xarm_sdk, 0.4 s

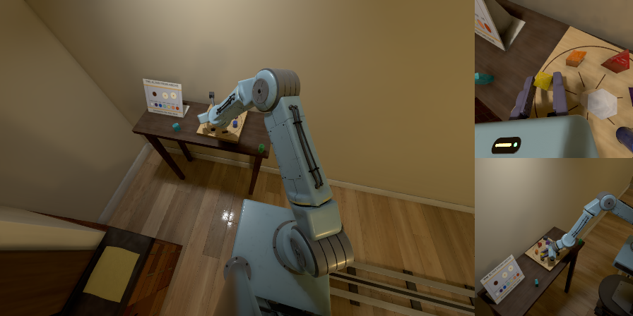R 587 483 78, 61 52 -60, 65 -76 1, 29. Camera 5 199 698, 48 11 -87, 23 -97 0
arm.set_servo_cartesian([587.5, 482.7, 78.4, 179.4, -53.4, 40.8])
arm.set_gripper_position(340)

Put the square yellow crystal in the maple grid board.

arm.set_servo_cartesian([587.0, 482.4, 73.0, 179.3, -53.1, 40.9])
arm.set_gripper_position(139)
